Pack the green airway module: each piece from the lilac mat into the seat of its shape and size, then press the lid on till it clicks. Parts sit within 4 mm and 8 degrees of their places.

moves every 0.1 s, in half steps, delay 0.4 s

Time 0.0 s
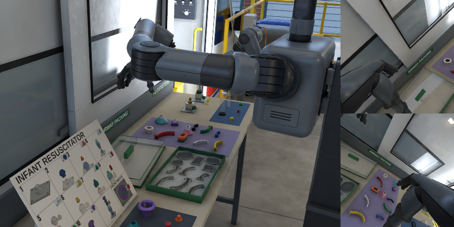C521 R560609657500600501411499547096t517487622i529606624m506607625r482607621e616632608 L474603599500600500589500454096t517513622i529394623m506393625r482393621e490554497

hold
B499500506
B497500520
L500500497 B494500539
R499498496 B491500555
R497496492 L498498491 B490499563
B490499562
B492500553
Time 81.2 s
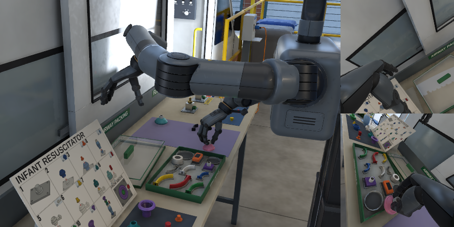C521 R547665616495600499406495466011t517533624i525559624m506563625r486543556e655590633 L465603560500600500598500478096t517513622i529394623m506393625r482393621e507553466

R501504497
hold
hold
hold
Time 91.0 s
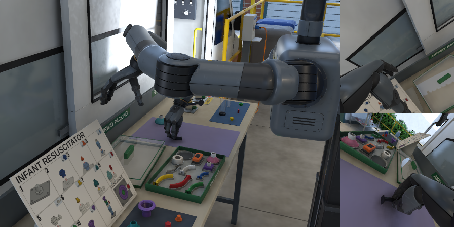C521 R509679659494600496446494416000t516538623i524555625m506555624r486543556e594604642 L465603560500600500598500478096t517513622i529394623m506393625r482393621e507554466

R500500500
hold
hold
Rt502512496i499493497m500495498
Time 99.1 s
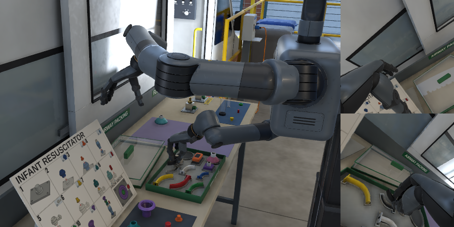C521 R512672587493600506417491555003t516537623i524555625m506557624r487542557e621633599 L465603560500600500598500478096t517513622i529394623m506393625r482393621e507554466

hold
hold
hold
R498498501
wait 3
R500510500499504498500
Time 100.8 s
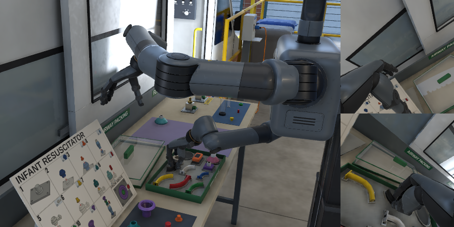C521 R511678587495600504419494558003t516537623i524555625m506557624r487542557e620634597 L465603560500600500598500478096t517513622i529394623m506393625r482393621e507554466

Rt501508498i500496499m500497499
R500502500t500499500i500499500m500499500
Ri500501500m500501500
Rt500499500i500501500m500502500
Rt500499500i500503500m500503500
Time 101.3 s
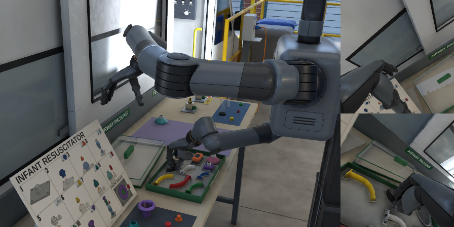C521 R511678587495600504419494558003t516536623i524555625m506557624r487542557e620633597 L465603560500600500598500478096t517513622i529394623m506393625r482393621e507554466

R500500500t500498500i500503500m500504500
R500496500t500492499i501510499m500510500r500499504
R501490502t500493500r500498506
R501478502i501507500m500504500r500499507
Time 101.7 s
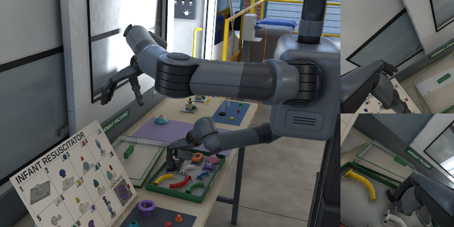C521 R511679587495600504419494558007t516534624i524557625m506558624r487542557e620634597 L465603560500600500598500478096t517513622i529394623m506393625r482393621e507554466

R499464507r500499506
R494458534500502500500t501500500r500500504
R492464566502506499500e495494527
R488478590501508502500r500500501e495492536
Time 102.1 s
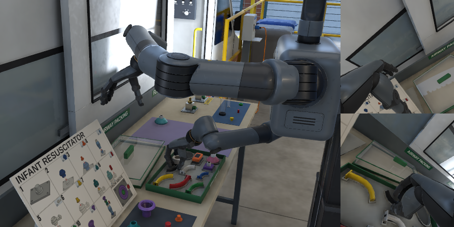C521 R511677587495600504419494558022t516528623i525566624m506568624r487540561e620634597 L465603560500600500598500478096t517513622i529394623m506393625r482393621e507554466

R485492604501510502500e495492536
R484500610501510502500e492492535
R484498610501510502500e490490534
R485498607503510501500e487490533
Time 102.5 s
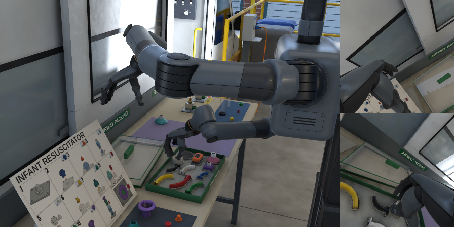C521 R510669597495600504420493560024t517527624i525567625m506567624r487540566e619633599 L465603559500600500598500478096t517513622i529394623m506393625r482393621e507553466

R485498609503510501500e485488534
R485498607501510502500e482488533
R485500607501510502500e480488532
R484500610503510501500e476486534
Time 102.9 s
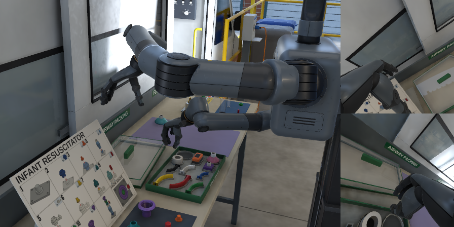C521 R507669620494600505425492566023t517527624i525567625m506567624r487540566e618631607 L465603560500600500598500478096t517513622i529394623m506393625r482393621e507554466

R485500609503510501500
R485498607504510503500
R485498607504510503500
R485498607501510502500
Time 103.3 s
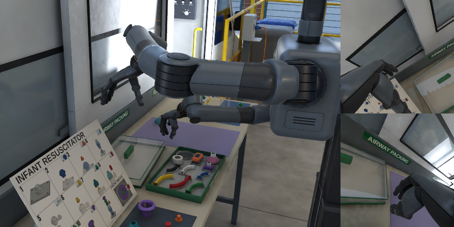C521 R503669643494600506430491571023t517527624i525567625m506567624r487540566e614629614 L465603560500600500598500478096t517513622i529394623m506393625r482393621e507554466

R485498609501510502500
R485498607503510501500
R485500607503510501500e451470532
R484500605503510501500e447466532
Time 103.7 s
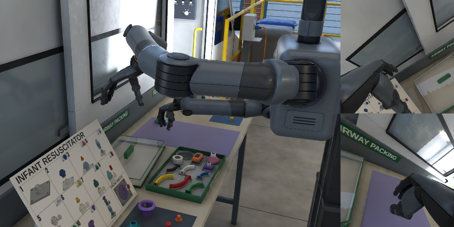C521 R500668666493599508435490576023t517527624i525567625m506567624r487540566e607625621 L465603560500600500598500478096t517513622i529394623m506393625r482393621e507554466

R484498605503510501500
R487500593503508501500
R488500577503508501500
R492504553
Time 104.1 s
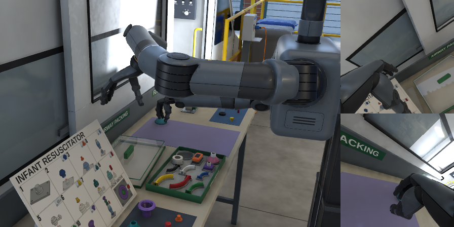C521 R496668690493599509441489580023t517527624i525567625m506567624r487540566e597620627 L465603560500600500598500478096t517513622i529394623m506393625r482393621e507553466

R495504531503502501500
R497504512
hold
hold
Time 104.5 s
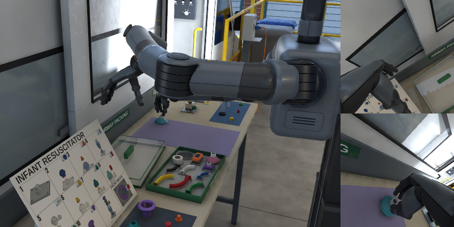C521 R493668709493599510446488584023t517527624i525567625m506567624r487540566e585612632 L465603560500600500598500478096t517513622i529394623m506393625r482393621e507554466

hold
hold
hold
R502500499
hold
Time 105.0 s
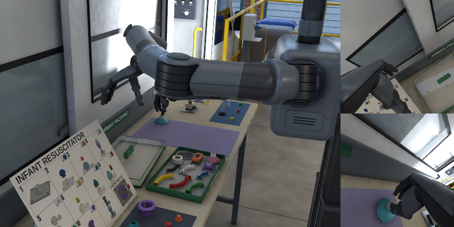C521 R493669711493599511447487584023t517527624i525567625m506567624r487540566e580610632 L465603560500600500598500478096t517513622i529394623m506393625r482393621e507554466

R502500499
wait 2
R501520497498502501500t500505500i500495500m500496500
R501536497
R501532497t500505500i500495500m500496500
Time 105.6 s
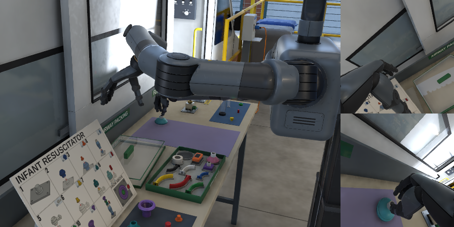C521 R493669711493599511447487584023t517527624i525567625m506567624r487540566e581610632 L465603560500600500598500478096t517513622i529394623m506393625r482393621e507554466

R500516500t500504500i499495500m500496500
R500508500t500502499i500498499m500499500
Rt501508498i500496499m500497499r500500498
Rt501514495i500494497m500495497r500500497
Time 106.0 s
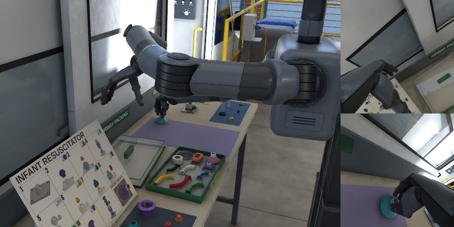C521 R493674711493599510448487584016t517531624i525563625m506563624r487540566e579611631 L465603560500600500598500478096t517513622i529394623m506393625r482393621e507554466

Rt501515495i499493498m500494497
Rt501515495i499492497m500493497r500500497
Rr500500497
hold
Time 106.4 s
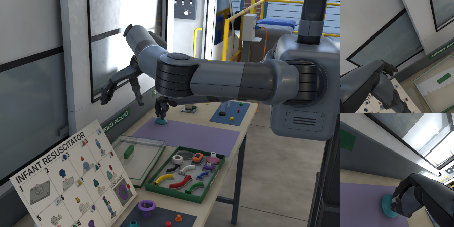C521 R493675711492599510448487584014t517532623i525562625m506562624r487540565e578610631 L465603560500600500598500478096t517513622i529394623m506393625r482393621e507554466

Rr500500497
R502500499
R502490499
R501476497r500501498
R503458483501496502500
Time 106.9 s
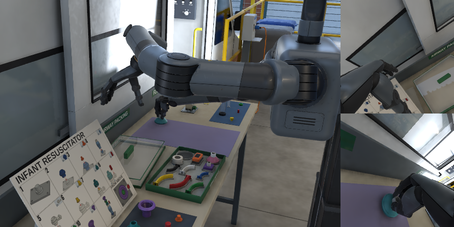C521 R493675711493599510448487584012t517533623i525562624m506562624r487540561e578610631 L465603560500600500598500478096t517513622i529394623m506393625r482393621e507554466

R512452461500492500500
R523462432500486500500t502514496r500501499
R531478408500482500500
R534492395500480500500e593528487
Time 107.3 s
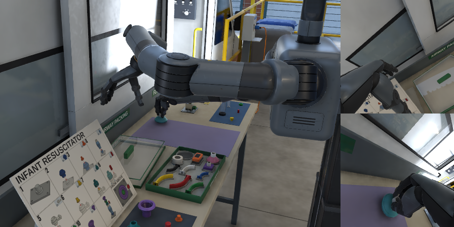C521 R493672710493599510447487584012t517533623i525562624m506562624r487541558e580611631 L465603560500600500598500478096t517513622i529394623m506393625r482393621e507554466

R533498393500478500500
R533500393500478500500
R533502393500478500500
R532502391500478500500
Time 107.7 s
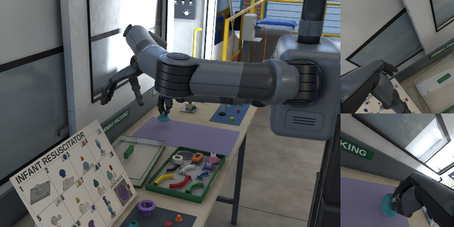C521 R498665694491599510439486578012t517533623i525561624m506562624r487542557e596617631 L465603560500600500598500478096t517513622i529394623m506393625r482393621e507554466

R531500392497478499500
R532500391497478499500
R533502393500478500500e557500480
R533500393500480500500e553498481
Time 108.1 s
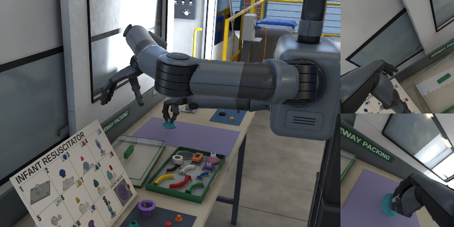C521 R506665672490599510427486567012t517533623i525561624m506562624r487542557e613621626 L465603560500600500598500478096t517513622i529394623m506393625r482393621e507554466

R533500393500478500500e550496479
R532500394498478501500
R531500399498480501500
R528504409499482498500
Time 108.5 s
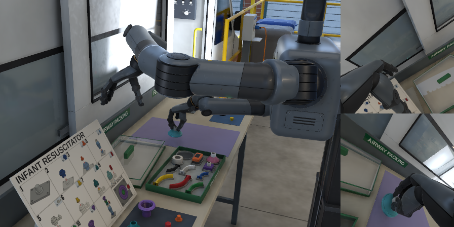C521 R512665649488599509417486554012t517533623i525561624m506562624r487542557e626622621 L465603560500600500598500478096t517513622i529394623m506393625r482393621e507554466

R523506427499484498500
R515512453500490500500
R508518474500494500500
R503514488
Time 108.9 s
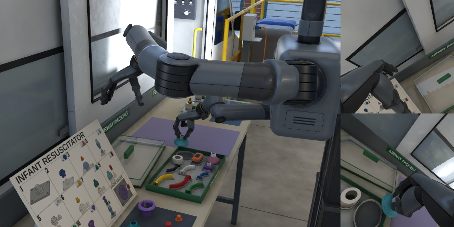C521 R519665627487599507410485541012t517533623i525561624m506562624r487542557e636622615 L465603560500600500598500478096t517513622i529394623m506393625r482393621e507554466

hold
hold
hold
hold
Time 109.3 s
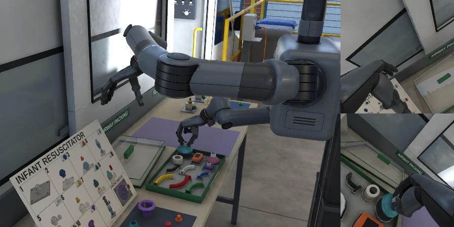C521 R522668618487599506407486535012t517533623i525561624m506562624r487542557e640622612 L465603560500600500598500478096t517513622i529394623m506393625r482393621e507554466

hold
hold
R499500503
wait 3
R500508500499500498500
R500516500
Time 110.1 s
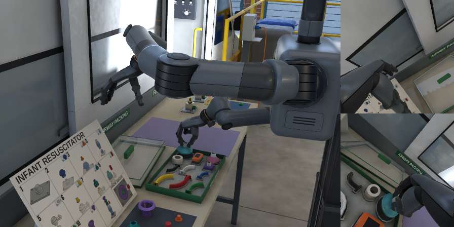C521 R522668618487599506407486535012t517533623i525561624m506562624r487542557e640622612 L465603560500600500598500478096t517513622i529394623m506393625r482393621e507554466

R499520498499502498500
R499518498
R500516500
R500514500
hold
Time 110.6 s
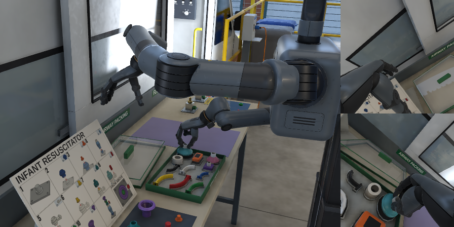C521 R522670618488599506407487535012t517533623i525561624m506562624r487542557e640622612 L465603560500600500598500478096t517513622i529394623m506393625r482393621e507554466

hold
hold
Rt502511497i500495499m500495498r500501499
R501500502t500504499i500498499m500498499r500501500
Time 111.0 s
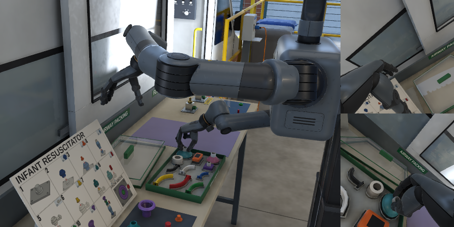C521 R522673618488599506408487536012t517533623i525561624m506562624r487542557e639623610 L465603560500600500598500478096t517513622i529394623m506393625r482393621e507554466

R501498502t500499500i500501500m500501500r500499500
Rt500499500i500501500m500501500r500499501
Rt500498500i500502500m500502500
Rt500498500i500502500m500503500
R500496500t500494500i501506500m500506500r500500501
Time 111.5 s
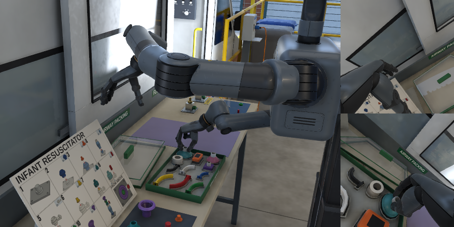C521 R522673618488599506408487536013t517532623i525562624m506562624r486543557e639623610 L465603560500600500598500478096t517513622i529394623m506393625r482393621e507554466

R500492500t500493500i501507500m500506500r500499505
R499478498i500505500r500498506
R495464498m500502501r500499506e495492518
R472458493499498498500r500500505e472500525
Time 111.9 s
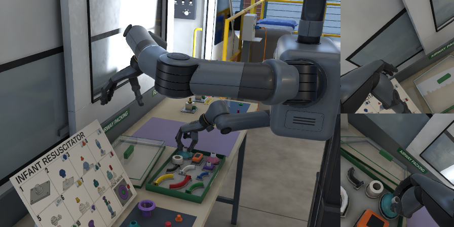C521 R522673618489599506408487536019t517530624i525564624m506565624r487542557e639623610 L465603560500600500598500478096t517513622i529394623m506393625r482393621e507554466

R447460487499496498500e443514525
R421474482499494498500
R404490479499494498500
R398496476499494498500
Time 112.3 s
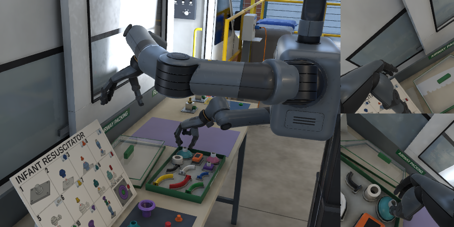C521 R521668618489599506408487536031t517523624i526570624m506570624r487540564e639622612 L465603560500600500598500478096t517513622i529394623m506393625r482393621e507553466

R399498475499494498500
R399498475499492498500
R399500475499492498500
R400500477499494498500
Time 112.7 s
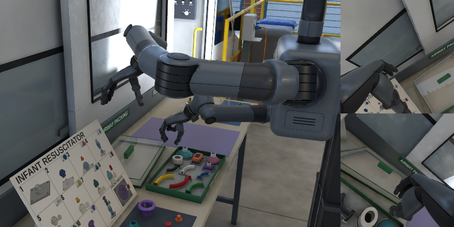C521 R503663613490599504406489532031t517523624i526570624m506570625r487540566e623626616 L465603560500600500598500478096t517513622i529394623m506393625r482393621e507554466

R403500478500494500500
R417502480498494501500
R437506484498496501500
R461512492500498500500 L503498501
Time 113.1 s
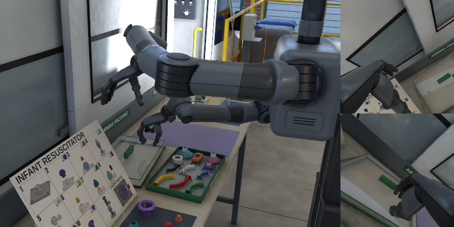C521 R482663608492600503404492528031t517523624i526570624m506570625r487540566e600628615 L465603560500600500598500478096t517513622i529394623m506393625r482393621e507554466

R480516496
R493512499
hold
L500500500
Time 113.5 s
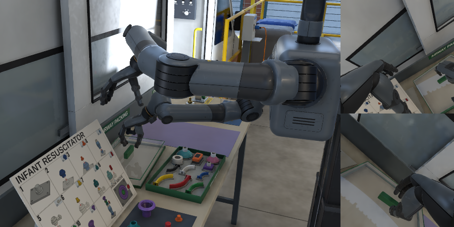C521 R465664604493600502403493524031t517523624i526570624m506570625r487540566e582626612 L465603560500600500598500478096t517513622i529394623m506393625r482393621e507554466

R501500497 L499500498
hold
hold
hold
R502516499t500505500i500496500m500494500e503496505
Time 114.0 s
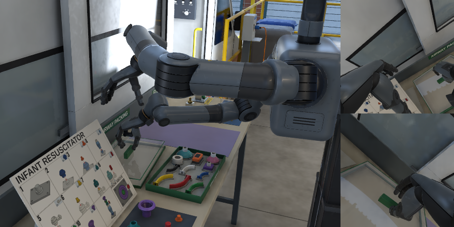C521 R463666604493600502403492524031t517523624i526570624m506570625r487540566e579625610 L465603560500600500598500478096t517513622i529394623m506393625r482393621e507554466

R504530498497498499500e504498503
R502530499t500505500m500494500
R502522499500500500500t500504500i500496500m500494500
Rt500504500i500496500m500494500
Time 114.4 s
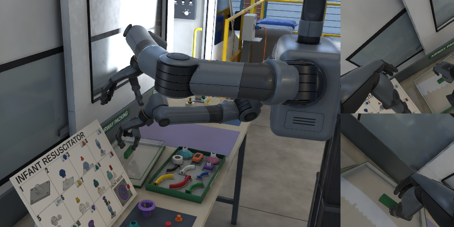C521 R463667604492600502403492524031t517523624i526570624m506570625r487540566e579625610 L465603560500600500598500478096t517513622i529394623m506393625r482393621e507554466

Rt500504500i500496500m500494499
Rt500505500i500496500
Rt499500500i500496500m500499499
Ri500496500
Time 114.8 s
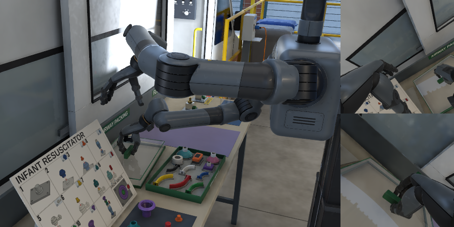C521 R464672604493600501403493524018t517529624i525565624m506562625r487540566e580625610 L465603560500600500598500478096t517513622i529394623m506393625r482393621e507553466

Rt500502499i500501500m500498499
Rt501514496i500496498m500493497r500500499
Rt503526491i499490496m500487495r500500497
Rt504533486i499485494m500484492
R501488502m500484492r500500497 L501500502
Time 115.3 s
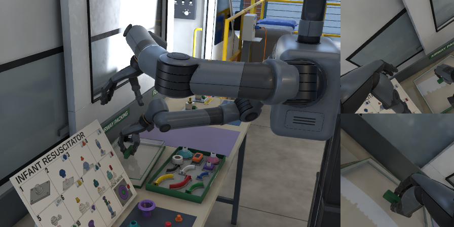C521 R464672603493600501403493524014t517530624i525560625m506561625r487540566e580625610 L465603560500600500598500478096t517513622i529394623m506393625r482393621e507553466

R501474502r500500497
R510452498t504530487
R524436491500502500500r500500497
R554436479500504500500 L503498496
R581446470501504502500r500501497
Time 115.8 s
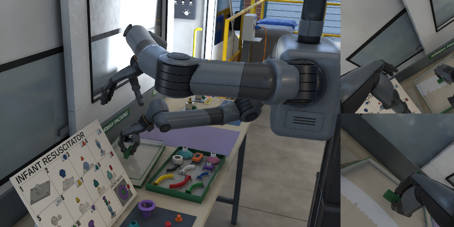C521 R464672604493600501403493524010t517534623i525560624m506560625r487541563e580625610 L465603560500600500598500478096t517513622i529394623m506393625r482393621e507553466

R599466466500506500500
R604482466500506500500
R604492464500506500500r500501498e587514496
R604496464500506500500
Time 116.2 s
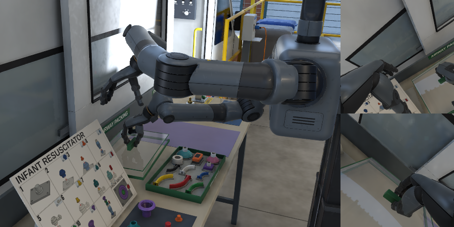C521 R470661602493600501403493525010t517534623i525560624m506560625r487541560e585626612 L465603560500600500598500478096t517513622i529394623m506393625r482393621e507553466

R605498465499506498500
R604498464499506498500
R601498465502506499500
R591502468502506499500
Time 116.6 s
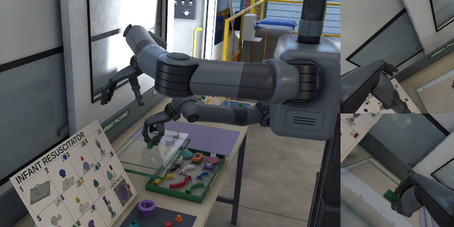C521 R491657595492600502405492529010t517534623i525560624m506560625r487542558e603630611 L465603560500600500598500478096t517513622i529394623m506393625r482393621e507554466

R568510476
R544518486499502498500
R523520491
R509518496
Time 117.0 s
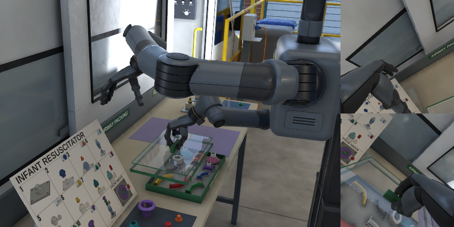C521 R513657587492600503406492533010t517534623i525560624m506560625r486542556e623630608 L465603560500600500598500478096t517513622i529394623m506393625r482393621e507554466

R502510499500500500500
hold
hold
hold
